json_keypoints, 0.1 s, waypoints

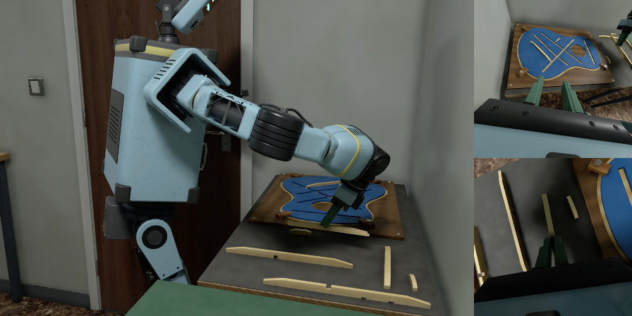R 309 -456 923, -34 33 -88, 70 71 0, 8. L 389 137 1061, 47 -66 -58, -82 -57 -1, 36. Base. Camera -332 -1341 1360, 39 89 -24, 92 -40 0
{"right": {"points": [350.4, -495.9, 1028.5, 299.6, -465.6, 923.2, 319.2, -445.8, 923.1]}, "left": {"points": [333.2, 216.2, 1130.7, 366.4, 120.6, 1060.4, 412.4, 152.8, 1060.7]}, "base": [0.0, 0.0, 0.000]}

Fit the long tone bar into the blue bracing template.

{"right": {"points": [383.5, -450.7, 1031.5, 348.5, -404.3, 926.0, 366.8, -396.1, 925.5]}, "left": {"points": [333.2, 216.5, 1130.2, 366.5, 120.7, 1060.2, 412.6, 152.8, 1060.7]}, "base": [0.1, 0.1, 0.000]}
